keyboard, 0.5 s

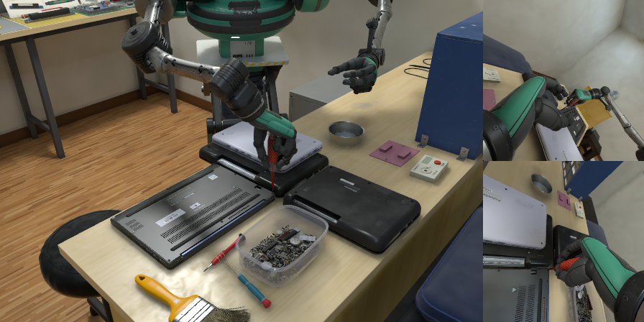R 57 484 805, -4 100 -7, 95 6 31, 9, tips 15 33 124, 24 57 125, 6 58 125, -10 43 56, -22 42 51. L 240 377 1041, -89 2 -46, -46 3 89, 42, tips 15 -18 124, 23 -75 126, 6 -75 125, -10 -40 66, -21 -39 60. Base. Camera 584, -1 51 86, 100 2 0

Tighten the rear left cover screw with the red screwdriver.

R> a1 f2 s2 x9
